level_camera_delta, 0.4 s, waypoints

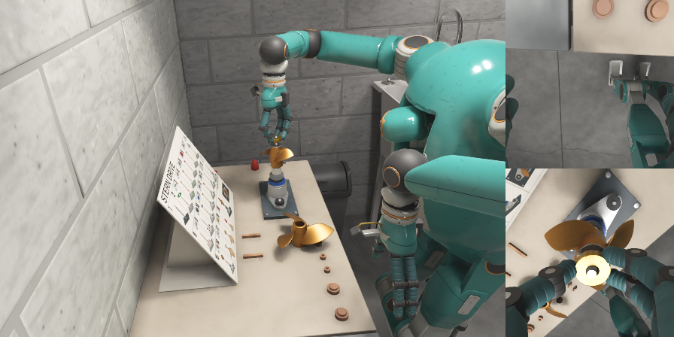R 39 440 1000, -1 100 -1, 66 1 75, 22, tips 0 -19 145, 12 19 146, -12 21 146. L 231 546 547, 0 100 0, -5 0 100, 126, tips 0 75 145, 12 -74 147, -12 -74 147. Base. Camera 1453, -3 47 88, 100 5 0

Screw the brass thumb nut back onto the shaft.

R500507500500500500485t500520491i500484494m500483494 L500500500 B500500500
